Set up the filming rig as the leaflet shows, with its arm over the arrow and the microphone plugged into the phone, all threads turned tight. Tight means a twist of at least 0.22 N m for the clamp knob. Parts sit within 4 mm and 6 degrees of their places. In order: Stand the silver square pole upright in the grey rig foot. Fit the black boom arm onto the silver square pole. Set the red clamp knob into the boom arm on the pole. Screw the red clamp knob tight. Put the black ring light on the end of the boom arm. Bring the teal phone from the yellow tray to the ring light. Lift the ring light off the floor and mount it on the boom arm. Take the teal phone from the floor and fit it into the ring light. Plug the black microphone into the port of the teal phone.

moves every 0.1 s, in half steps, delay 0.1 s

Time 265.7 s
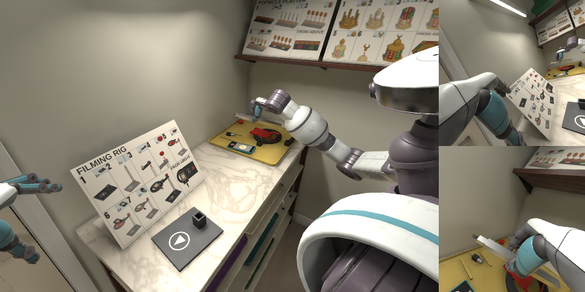C532 R543615509469589532508469595014t521542653i533576655m508577654e647645438 L403590326514587547511546412119t521514652i530370654m506370654e458631226

R455470401485468517500e488516490
R452472399485468517500e484516489
R452474399485470519500e479522486
R452478399486470521500
R452478399486470521500
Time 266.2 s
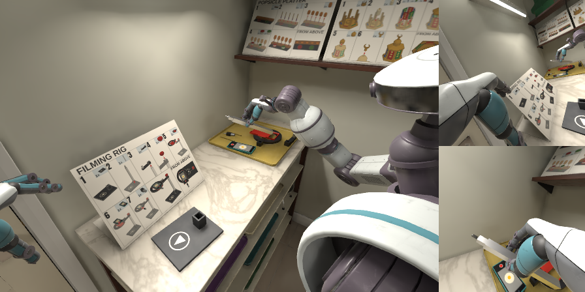C532 R530609481449585510485480597014t521542653i533576655m508577654e642651434 L403590326513587547511546412119t521514652i530370654m506370654e458631226

R452480399485472519500
R450482400483472519500
R448482400481472520500 L500500500
R448482400479474518500
R450484400478474514500
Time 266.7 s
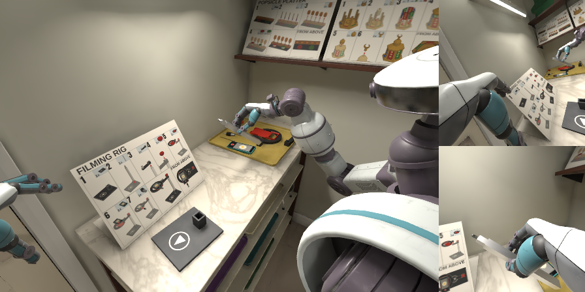C532 R517603453436575484464488593014t521542653i533576655m508577654e631659428 L403590326513587547511546412119t521514652i530370654m506370654e458631226

R448486400476476511500
R448488400473476509500
R446488400473478509500
R446490400473480509500
R448492398474480511500
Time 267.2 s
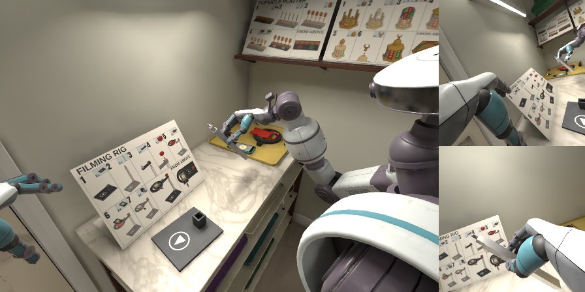C532 R504600425435562455446504584014t521542653i533576655m508577654e614664420 L403590326513587547511546412119t521514652i530370654m506370654e458631226

R450494398477482517500e458532451
R450498398478486525500e493534454
R452500397478488533500e519540452
R454504399475492539500e541544447
R455508403471496542500e542554431
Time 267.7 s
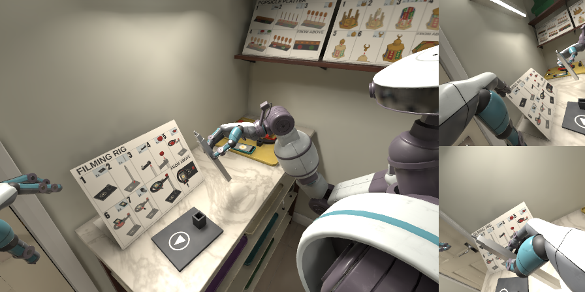C532 R490598396433537435433508574014t521542653i533576655m508577654e613673408 L403590326513587547511546412119t521514652i530370654m506370654e458631226

R461512414469500539500e537552426
R468514427471500532500e532542435
R476512448480500524500e526526454
R486510468487500515500e517516470
R493508487e510510486
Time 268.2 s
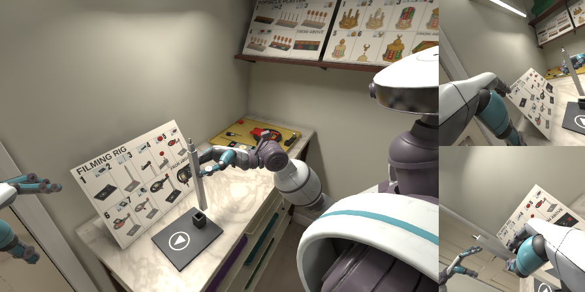C532 R481599377429503430430505571014t521542653i533576655m508577654e620682394 L403590326513587547511546412119t521514652i530370654m506370654e458631226

R497504496496502503500e503504495
R500500500e502502500
R500500500500500500500
hold
hold
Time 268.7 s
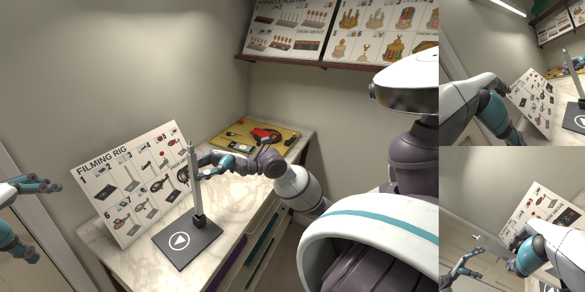C532 R481600376428500430430506572014t521542653i533576655m508577654e620682394 L403590326513587547511546412119t521514652i530370654m506370654e458631226

R500502500
R500506500502500502500
R500512502505500503500
R500516502505498505500
R500518502
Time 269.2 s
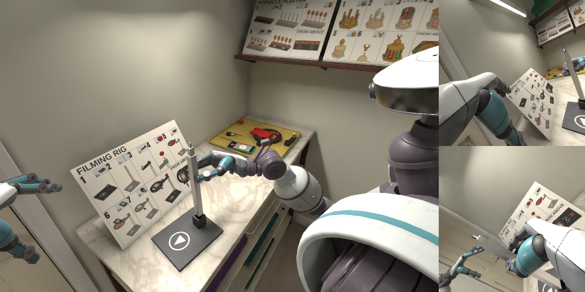C532 R481602376429500430430502571014t521542653i533576655m508577654e623682394 L403590326513587547511546412119t521514652i530370654m506370654e458631226

R500520502502500502500
R500518500
R500514500
R500508500
hold
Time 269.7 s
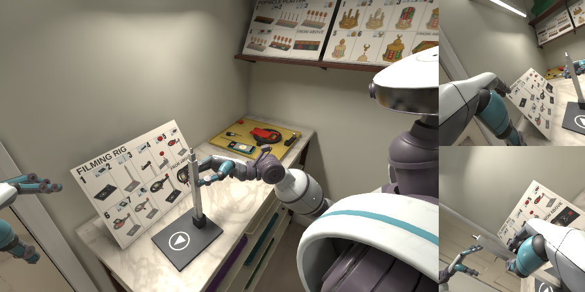C532 R481607376429500430430501571014t521542653i533576655m508577654e626683393 L403590326513587547511546412119t521514652i530370654m506370654e458631226

hold
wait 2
R500504500
R500512500
R500522500
R500528500
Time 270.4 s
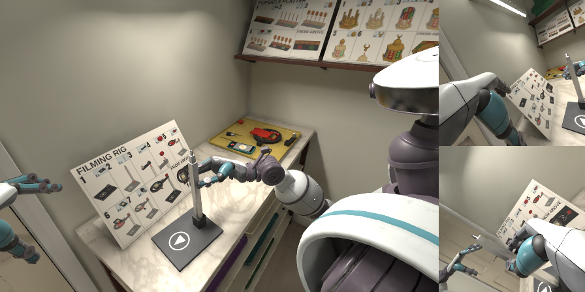C532 R481609376429501430430501571014t521542653i533576655m508577654e627683393 L403590326513587547511546412119t521514652i530370654m506370654e458631226

R502532500
R502532500
R500524500
R500518500t504523492i498486496m500490495
Rt501508498i500495499m500496499
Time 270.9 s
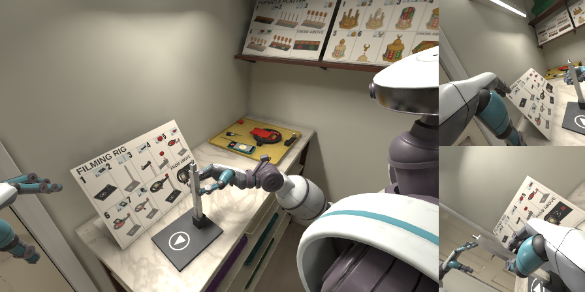C532 R481616376429500430430501571014t521542653i534576655m508577654e632684391 L403590326513587547511546412119t521514652i530370654m506370654e458631226

R500504500t500499500i500500499m499500500
Ri499500500m499500500
Ri499501500m500501500
Rt499500500
Rt499498499i500503499m500503499
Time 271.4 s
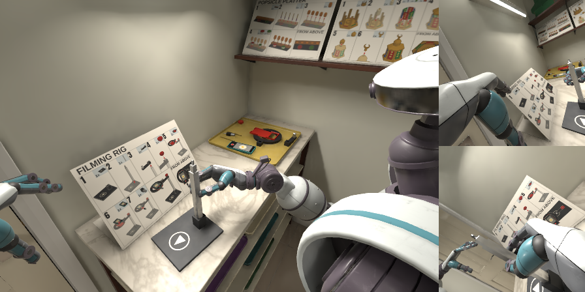C532 R481617376429500430430501571019t521540653i533578656m508579654e632684391 L403590326513587547511546412119t521514652i530370654m506370654e458631226

Rt500492500i500507499m500507500
Rt500490500i500507499m501509500
Rt501494501i500504500m501505501
Rm501501500
Rm500498500
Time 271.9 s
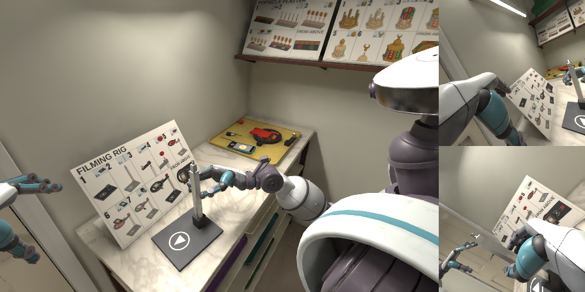C532 R481617376429500430430501571034t521531654i533585655m509587654e632684391 L403590326513587547511546412119t521514652i530370654m506370654e458631226

Ri500499500m500497500
Rm500498500
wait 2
R507496505
R515490513
R528484529502500498500
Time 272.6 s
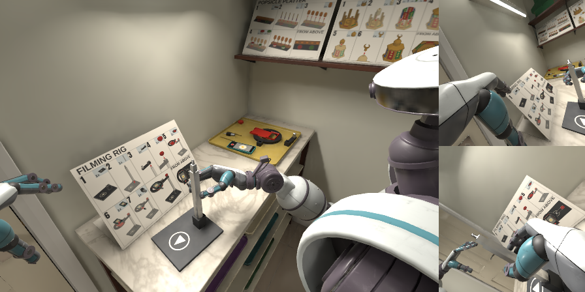C532 R482616377429500430430501571033t521531654i533584655m509584654e633684392 L403590326513587547511546412119t521514652i530370654m506370654e458631226

R540482541505500495500
R552482551514500487500
R558484560522500477500
R564488569531498470500
R565494575536498465500e563396627
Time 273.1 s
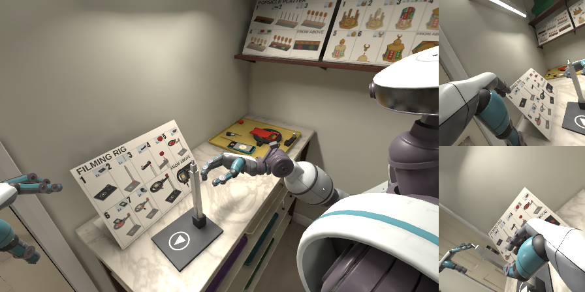C532 R494612390429517431430501572033t521531654i533584655m509584654e645671412 L403590326513587547511546412119t521514652i530370654m506370654e458631226

R570498578540500466500e570390613
R573500582543502471500
R577504583545502481500
R579506583547502491500
R579508583548504497500
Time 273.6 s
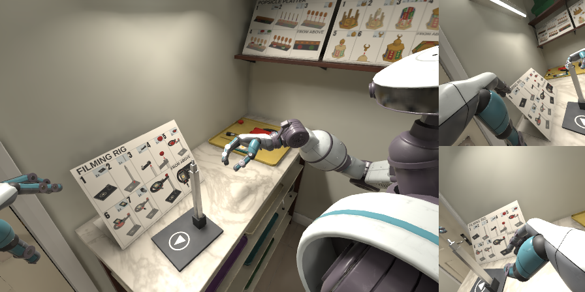C532 R514614412436557448431489572033t521531654i533584655m509584654e668647432 L403590326514587547511546412119t521514652i530370654m506370654e458631226

R577510583549506499500
R576512581546506497500
R576514579544508494500
R576514581541510488500e595420488
R575514582538512485500e586414490
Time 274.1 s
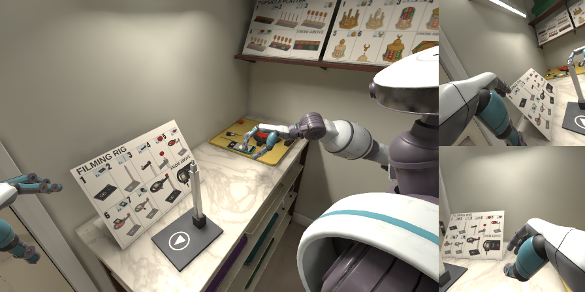C532 R534618436437575480434462565033t521532654i533584655m509584654e696629430 L403590326513587547511546412119t521514652i530370654m506370654e458632226

R573512584533512480500e572414492
R573514582528512476500
R573514584528512474500
R573516584527514472500
R573518582527514472500
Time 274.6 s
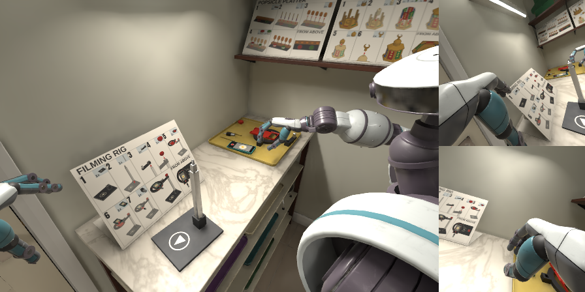C532 R554622460452587509433457560033t521531654i533584655m509584654e712607427 L403590326513587547511546412119t521514652i530370654m506370654e458631226

R571518582527514470500
R571518584525514471500
R571518584523514471500
R571522584517510472500
R572522588507508474500
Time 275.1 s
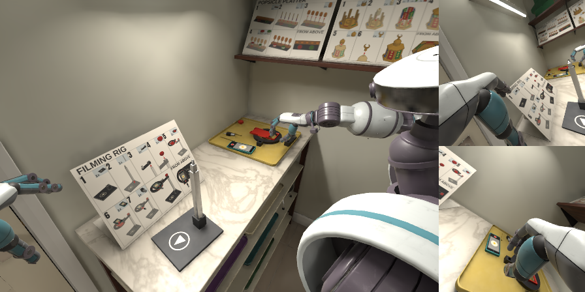C532 R574627483477591534430460559033t521531654i533584655m509584654e718594425 L403590326513587547511546412119t521514652i530370654m506370654e458631226

R574522590496504478500
R574522592484502483500
R573522594473500485500
R571524592467498486500
R562526582467498488500
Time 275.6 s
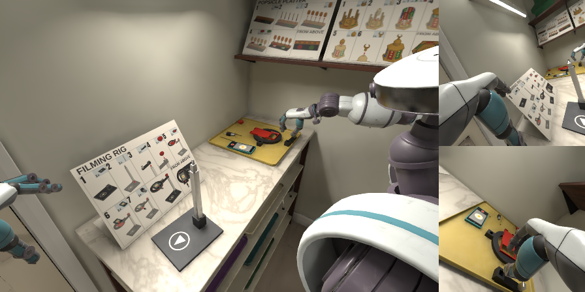C532 R594633507494597523425481564033t521532654i533584655m509584654e718591426 L403590326513587547511546412119t521514652i530370654m506370654e458631226

R552524568470498491500
R536518548478498494500
R522510528487498496500
R510506512
hold
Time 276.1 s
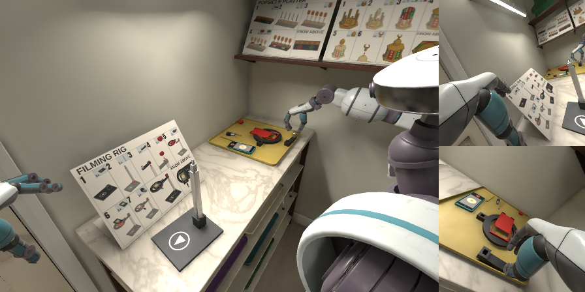C532 R605638520499600502423498564033t521532654i533584655m509584654e712599431 L403590326513587547511546412119t521514652i530370654m506370654e458631226

hold
hold
hold
R498500498503496504500
R497500496506490511500
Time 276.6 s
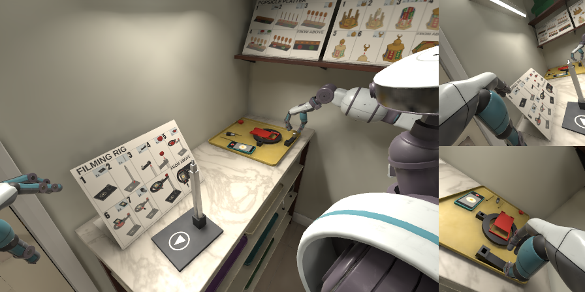C532 R605638520500600502423498564033t521532654i533584655m509584654e712598430 L403590326513587547511546412119t521514652i530370654m506370654e458631226

R499502494512482520500
R499502492515474528500
R497504493518472529500e534454475
R497506494518472529500
R498510498515476526500
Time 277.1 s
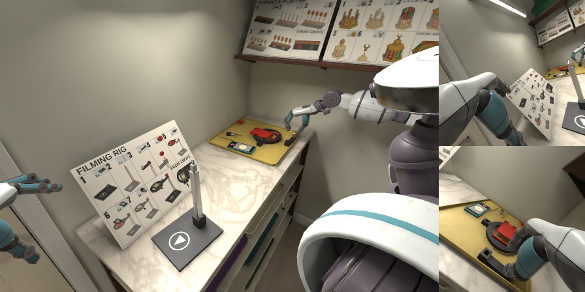C532 R603639519479597512414476546033t521532654i533584655m509584654e720589424 L403589326513587547511546412119t521514652i530370654m506370654e458631226

R498518500510482520500
R500526502505490513500
R500532502
R500526502500500502500
R498518502
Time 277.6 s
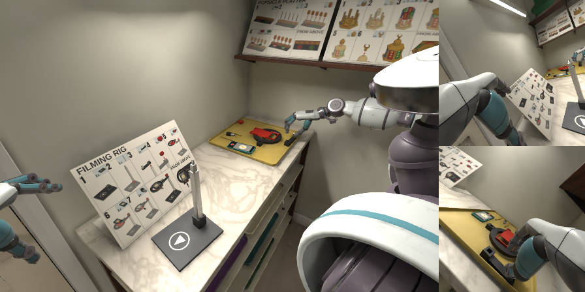C532 R602644519465593515414462534033t521532654i533584655m509584654e721594423 L403590326513587547511546412119t521514652i530370654m506370654e458631226

R500508510
R500504520
R502500530
R501502536
R500502541t499500499
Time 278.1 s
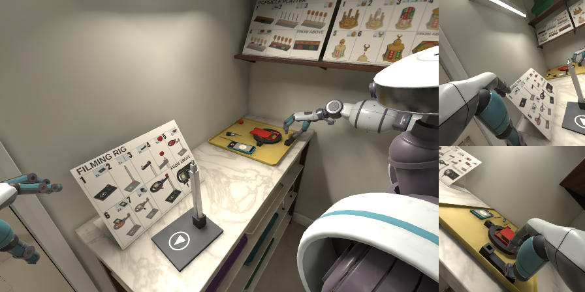C532 R602646524465592515414462534032t522532654i533584655m509584654e717602425 L403590326513587547511546412119t521514652i530370654m506370654e458631226

R500502541
R500500541
R502500540
R500500535
R501500526
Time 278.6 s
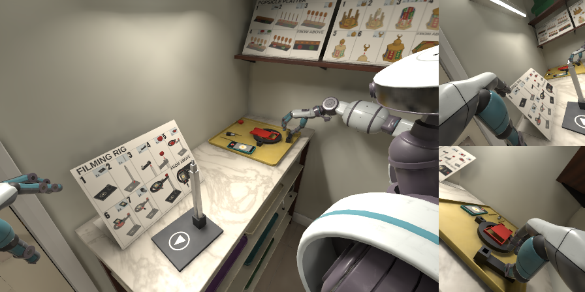C532 R602646534465592515414462534032t522532653i533584655m509584654e709610429 L403590326513587547511546412119t521514652i530370654m506370654e458631226

R500492512
R500484502
R501474496500500498500
R501470496499498492500
R502474498495496483500
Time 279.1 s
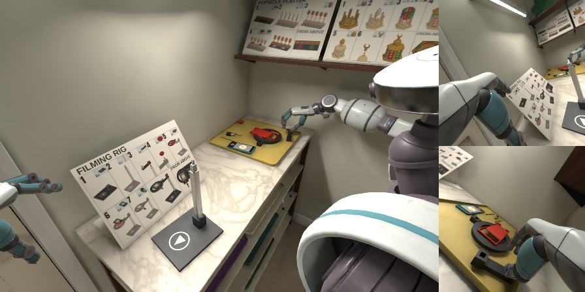C532 R602642536466593515414463534032t521532653i533584655m509584654e708609431 L403590326513587547511546412119t521514652i530370654m506370654e458631226

R502482500491494475500
R504492501488494468500
R505498503487494464500
R505498503487494466500
R504498501489496472500
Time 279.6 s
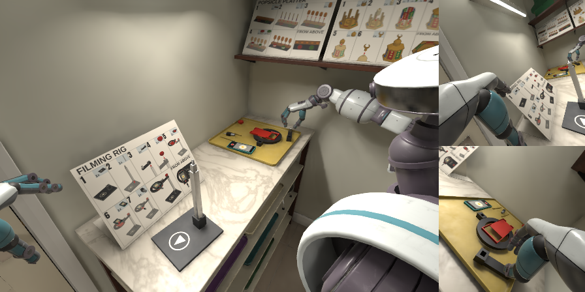C532 R604639536490599505406489532032t521532653i533584655m509584654e698606439 L403590326513587547511546412119t521514652i530370654m506370654e458631226

R502498502493498483500
R500500500499498492500
hold
hold
hold
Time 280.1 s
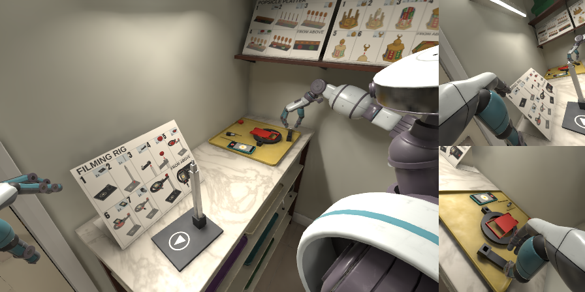C532 R606639536501600501405501530032t521532653i533584655m509584654e694605441 L403590326513587547511546412119t521514652i530370654m506370654e458631226

hold
hold
R499508494500502500500
R495516485
R493526475498504500500
R493532473498506500500
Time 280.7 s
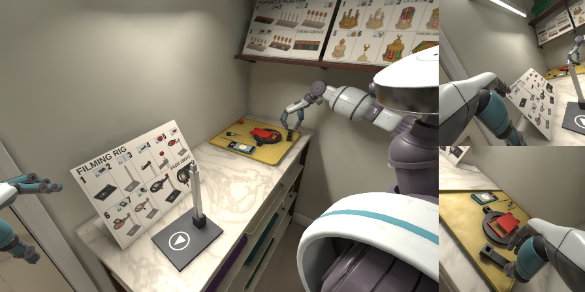C532 R604642533501600501405501532032t521532653i533584655m509584654e697606440 L403590326513587547511546412119t521514652i530370654m506370654e458631226

R494536477500506500500e522494488
R495534487500504500500e515498491
R499528494
R500526498
R500522500
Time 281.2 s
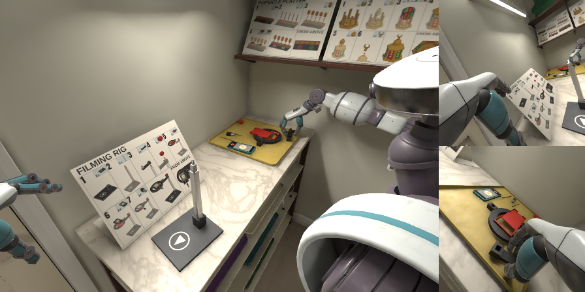C532 R604651530502600500406501535032t521532653i533584655m509584654e700606438 L403590326513587547511546412119t521514652i530370654m506370654e458631226

R500516500
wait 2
Ri501498500m500498500
Rt500503501i501495500m500495500
Ri500495500
Rt500504500i500494500m500495500
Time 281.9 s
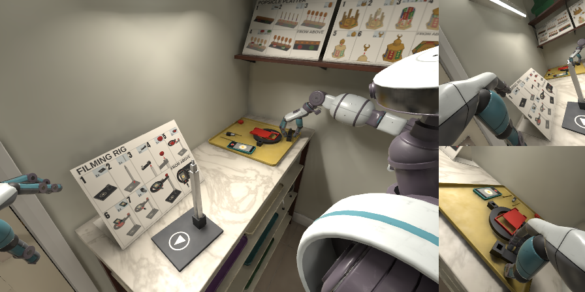C532 R603652530501600500406501535029t521533653i534583655m509581654e700607437 L403590326513587547511546412119t521514652i530370654m506370654e458631226

Rt500506500i500493500m500498500
Rt500506500i500492499m500501500
Rt500500499i500491499
Rt500499500i500493499m500501500
Rt501513496i498491497m500493498
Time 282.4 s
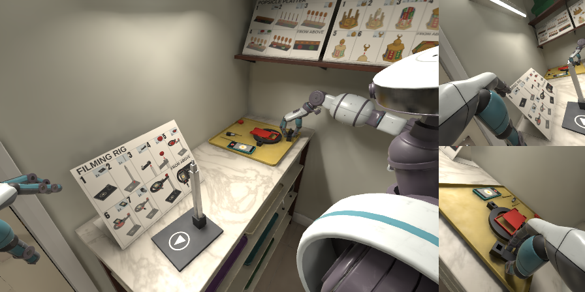C532 R603652530501600501406500535023t521536653i535579656m509580655e700607437 L403590326513587547511546412119t521514652i530370654m506370654e458631226

Rt503527492i497486495m499488495
Rt504535487i497481493m499484493
R504500499t504532488i497481493m499485494
R504492499
R502476500
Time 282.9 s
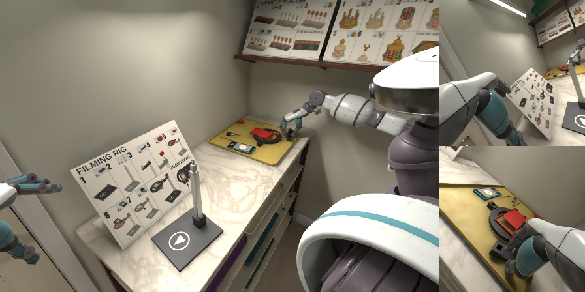C532 R604652529501600500406501535018t521540653i534577655m509578654e700607437 L403590326514587547511546412119t521514652i530370654m506370654e458631226

R500460500
R500458500
R500468500
R500480500
R498490502
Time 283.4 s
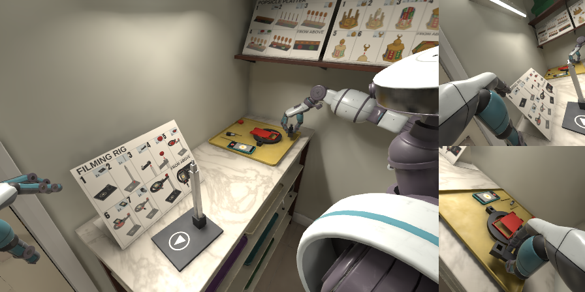C532 R604643529502600500406501535018t521540653i534577655m509578654e700604438 L403590326513587547511546412119t521514652i530370654m506370654e458631226

hold
hold
hold
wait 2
R501496485504494501500
R500490469508484500500
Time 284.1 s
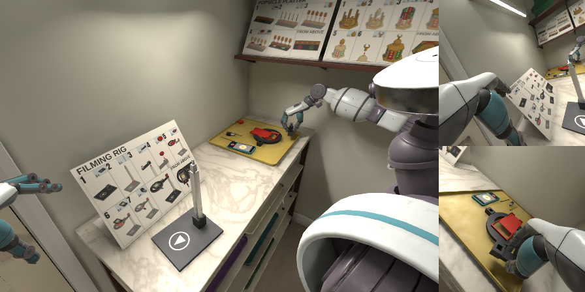C532 R603643529501600500406501534018t521540653i534577655m509578654e700604438 L403590326513587547511546412119t521514652i530370654m506370654e458631226

R500480447516472501500
R495476430520462500500
R491470418524454499500
R483468410526450497500
R473466403528450497500e542446474
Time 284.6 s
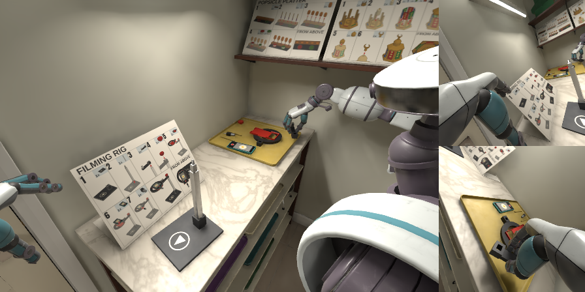C532 R602637514499598519400498503018t521540653i534577655m509578654e712595431 L403590326513587547511546412119t521514652i530370654m506370654e458631226

R466464397526452497500e534448477
R459462394522454496500e522460486
R456460394517458495500e509478494
R452460397513460495500
R448462400509464496500
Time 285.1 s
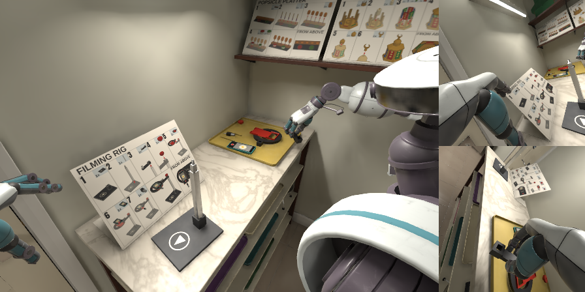C532 R592627487492592538407507463018t521540653i534577655m509578654e718586428 L403590326513587547511546412119t521514652i530370654m506370654e458631226

R443464401503466495500
R441462403499468494500
R439460406499468496500
R437460406497470496500
R435462406497470496500
